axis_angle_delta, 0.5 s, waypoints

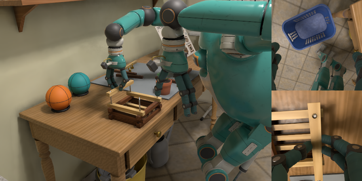R 522 90 128, 2 -1 -100, 87 -49 2, 12, tips 0 -15 145, 12 14 146, -12 14 146. L 310 424 219, 0 0 -100, 56 -83 1, 126, tips 0 75 145, 12 -74 147, -12 -74 147. Base. Camera 359 1049 514, 8 -92 -39, -100 -7 -5

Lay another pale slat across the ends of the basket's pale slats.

right position: 0.0 0.0 -3.7; gripper: 0.0; thumb: 0.0 1.1 -0.5; index: 0.0 -0.9 -0.3; middle: 0.0 -0.9 -0.3
left position: 0.0 0.0 0.0
base: 0.0 0.0 0.0
